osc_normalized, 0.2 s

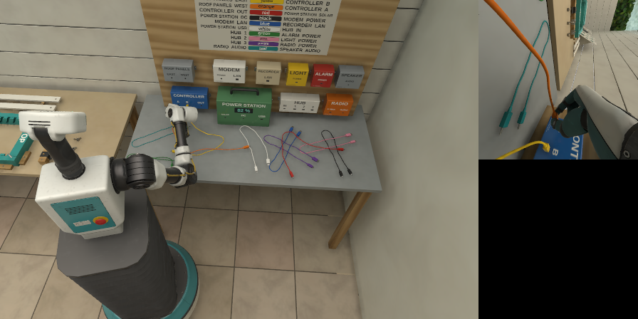R 622 -315 919, 74 -20 -64, 25 97 -2, 0, tips 15 37 124, 16 58 126, 7 45 63, -10 43 56, -22 42 51. Base. Camera -664 -374 2168, 59 -13 -80, -20 -98 1

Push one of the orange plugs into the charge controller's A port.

[0.139, -0.017, -0.057, 0.016, -0.005, 0.016, 1.00, 0.000, 0.000, 0.000, 0.000, 0.000, 0.000, 0.000, 0.000, 0.000, 0.000, 0.000, 0.000, 0.000, 0.000, 0.000, 0.000, 0.000, 0.000]
